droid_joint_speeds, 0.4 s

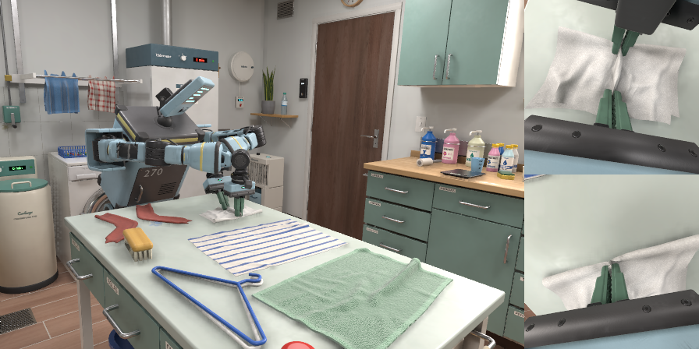R joints 126 -3 -98 41 -80 89 -127, 642 -12 874, -3 0 -100, -17 -99 0, 3. L joints 133 16 -107 109 57 -72 91, 552 3 877, 60 -9 -80, -17 -98 -1, 2. Torso joints 338. Base. Camera 1631 -963 1300, -66 72 -20, 73 68 3

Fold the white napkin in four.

[0.02, 0.03, 0.01, 0.05, 0.01, 0.01, 0.03, 0.95, 0.01, 0.00, 0.03, 0.00, 0.04, -0.03, -0.02, 1.00, 0.000, 0.000, 0.000, 0.000]
